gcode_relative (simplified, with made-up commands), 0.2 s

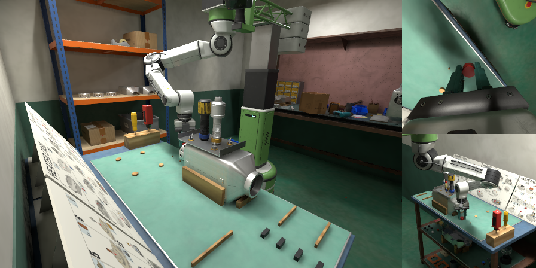R 593 26 69, 0 0 -100, -86 50 0, 28. Base. Camera 1141 735 407, -65 -70 -30, -74 67 2

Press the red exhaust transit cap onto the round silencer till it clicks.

G91 G1 X6.6 Y24.6 Z44.0 A0.0 B0.0 C0.0 S0.2
